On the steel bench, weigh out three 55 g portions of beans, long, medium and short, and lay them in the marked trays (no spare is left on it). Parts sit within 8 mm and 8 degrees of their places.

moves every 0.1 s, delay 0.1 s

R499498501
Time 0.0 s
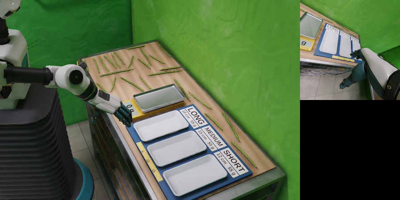C540 R468688449500600500600500504096t515488623i521606624m504606625r487607622l472604602e369618422

Rm500498500
Ri498500500m500481499r500489501l500498501
Ri496500500m500456485r500458494l502476507
Ri495500500m502445462r502437467l506446496
Rm502460457r503450448l507440468
Ri498500500m502483470l505463455
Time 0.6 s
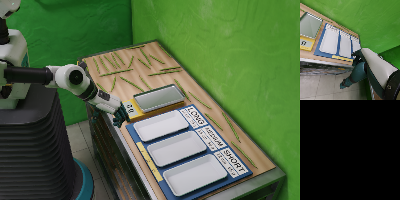C540 R468688449500600500600500504076t515488623i517605624m505552599r489549602l476561605e369618422

Rl501489465
Rm500499494l500500486
Rm500500495r500501495l500501494
R499496502
R499491502r500500498e499496498
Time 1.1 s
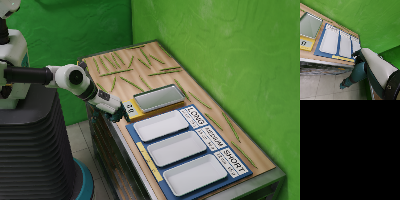C540 R468688449500600500600500504072t515488623i515605624m506543575r490540568l478539561e369618422

R498485501r500500499e498489498
R498479501500500499500e499481500
R498476501e500476503
R499473501e499471507
R500474501e500472508
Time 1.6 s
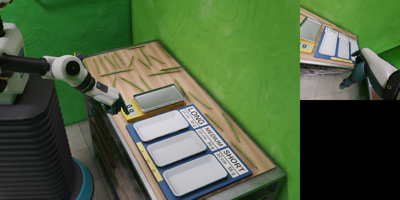C540 R467678449501600500600499504072t515488623i515606624m506543574r490540566l479539560e368609424

R500477502e500476505
R500479501e500478503
R500479501e500479501
R499479501e501479501
R499480501e501479500
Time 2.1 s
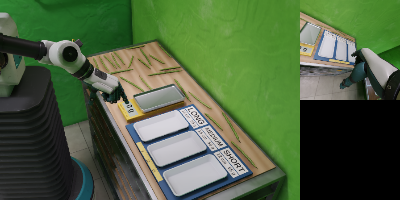C540 R468667449501600500600499504072t515488623i515606624m506543574r490540566l479539560e368594429

R499479502e501479501
R500480502e501479501
R500479501e501479501
R500479501e501479501
R500480501e501481499
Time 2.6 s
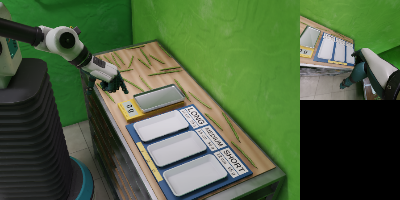C540 R468655449501600500600499504072t515488623i515606624m506543574r490540566l479539560e368578432

R500482501e502482498
R500480501e501480500
R500480502e501480501
R500481502e501482499
R500482501e501483498
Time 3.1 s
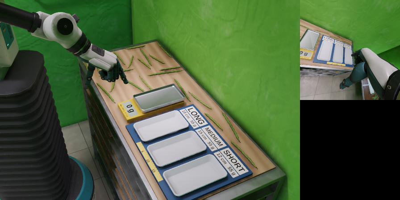C540 R468646449501600500600499504072t515488623i515606624m506543574r490540566l479539560e369569433

R500482501500500500500e501484497
R499486501e502486493
R500492501e502492492
Re501499493
hold
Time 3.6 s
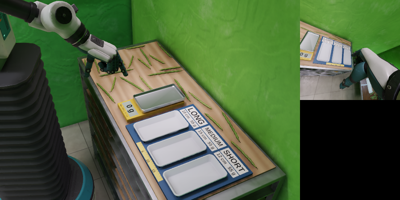C540 R468640449500600500600500504072t515488623i515606624m506543574r490540566l479539560e369561432

R499498502
hold
hold
hold
R499498500
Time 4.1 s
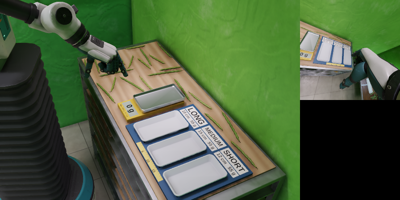C540 R468640449500600500600500504072t515488623i515606624m506543574r490540566l479539560e369561432

R499499499
R499501498499499501500
R498502497
R497502496
R497504495500499500500
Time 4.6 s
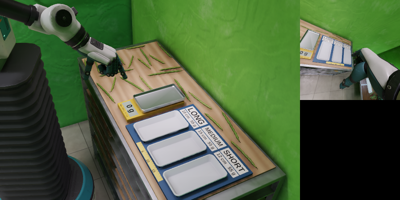C540 R467641447499600499600501505072t515488623i515606624m506543574r490540566l479539560e369563430

R497505494500498500500
R496507492500498500500
R496508492499498500500
R496510492499498500500
R496511491499497500500
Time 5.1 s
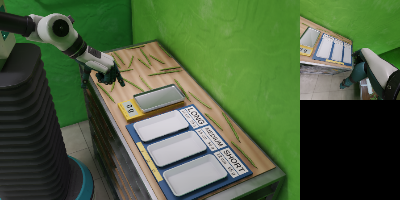C540 R466646442499600499600501508072t515488623i515606624m506543574r490540566l479539560e367571420

R496512491499497500500
R496513491499497500500
R496514492499498500500
R497516492499498500500
R497517493499498499500
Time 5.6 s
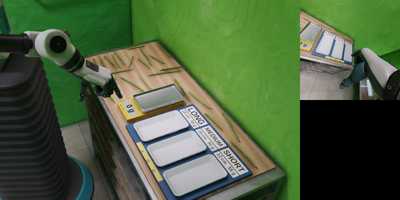C540 R464654437500600498599501513072t515488623i515606624m506543574r490540566l479539560e365586409

R497519493499497499500
R497519494499498499500
R498519495498498499500
R498520498499498499500
R498521500499499498500
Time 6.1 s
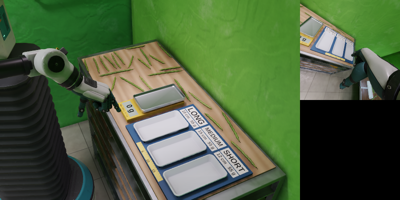C540 R462666432502600496598499518072t515488623i515606624m506543574r490540566l479539560e362614400

R499521501499499498500
R500521502499499499500e498547502
R500522503499500499500e499547506
R500521506499500499500e498551509
R500519508499500498500
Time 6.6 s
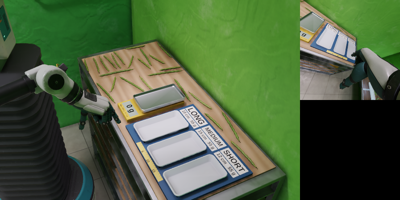C540 R462678433505600495598496519072t515488623i515606624m506543574r490540566l479539560e361638400

R500521509499501499500
R499520510
R500518511500502500500
R499517512
R499516514500502500500
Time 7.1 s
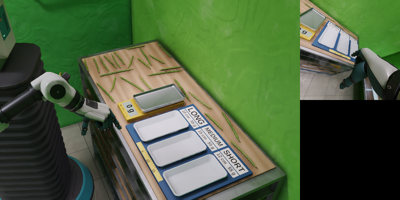C540 R461690438506600495599495516072t515488623i515606624m506543574r490540566l479539560e362669412

R498515515501502500500
R498513515501502500500
R498512515501502501500
R498511515501502501500
R498510515501502501500
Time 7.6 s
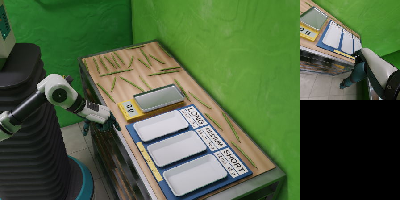C540 R460697445505600497599496512072t515488623i515606624m506543574r490540566l479539560e364686426

R497509515501502501500
R497508515501502502500
R497506514
R497505513501501501500
R497504512501501501500
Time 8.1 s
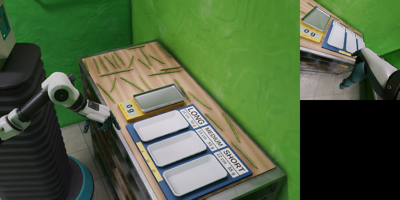C540 R458702452502600498600498509072t515488623i515606624m506543574r490540566l479539560e365695440

R498504511501501502500
R498502509
R498501507500501501500
R498501506
R499500505
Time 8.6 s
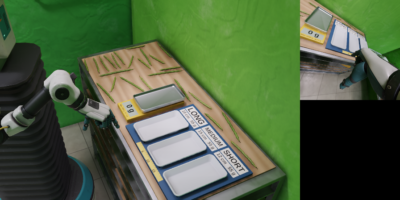C540 R457704456500600499600500508072t515488623i515606624m506543574r490540566l479539560e366699446

R500499503501500500500
hold
hold
hold
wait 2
R500498503
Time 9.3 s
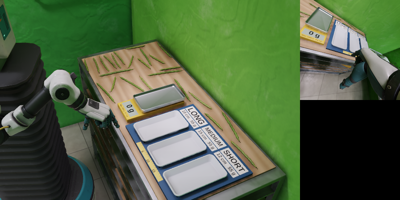C540 R457704457500600500600500508072t515488623i515606624m506543574r490540566l479539560e366699447

hold
hold
hold
R499498501 B500500502
B501501510
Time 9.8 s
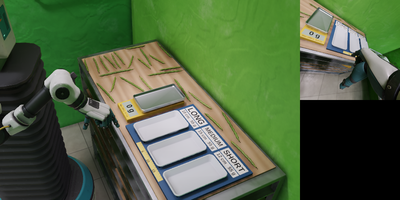C540 R457704457500600500600500508072t515488623i515606624m506543574r490540566l479539560e367699448

B502502521
R501499502 B503502533
B504503544
B504504554
B505505561
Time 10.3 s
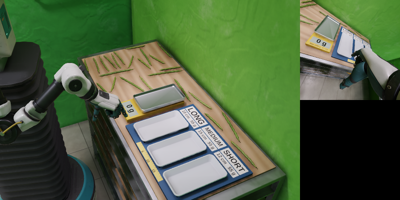C540 R467704475500600500598500522072t515488623i515606624m506543574r490540566l479539560e379699453

B506505568
B506506573
B506506575
B506506576
B506506575
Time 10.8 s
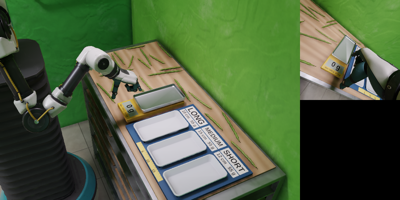C540 R479704509500600500589500545072t515488623i515606624m506543574r490540566l479539560e397699465

B506506573
B506505567
B505504562
B504504554
B504504543
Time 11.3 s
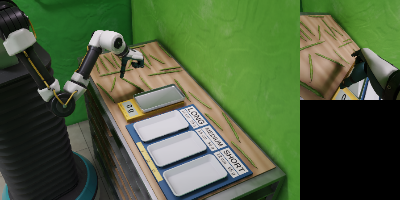C540 R481704550500600500573500568072t515488623i515606624m506543574r490540566l479539560e416699487

B503503533
B502501522
B501500510
hold
hold
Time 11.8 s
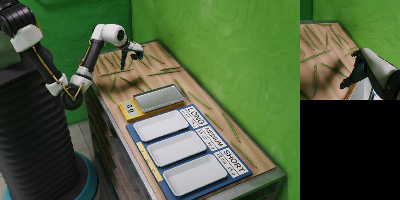C540 R480704561500600500568500573072t515488623i515606624m506543574r490540566l479539560e420699493

hold
hold
hold
hold
hold
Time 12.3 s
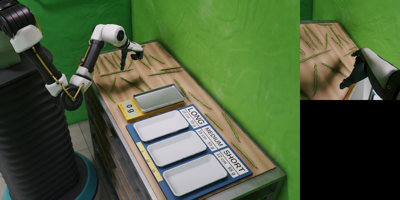C540 R480704560500600500568500573072t515488623i515606624m506543574r490540566l479539560e420699493

R499512501t500503501i500497501
R499525502t500512501i500489501
R499531503i500489501
R500531503t500511500i500487497
R500532503t500509495i500487488
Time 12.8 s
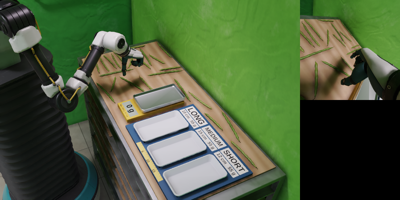C540 R480715561500600500568500573055t515499624i515594625m506543574r490540566l479539560e414702493

R500532502t500511489i500486483
R499528502t501512483i501490486
R499522501500499500500t501510487i501490494
R499512501t501512493i501490499
Rt501510497i501495500
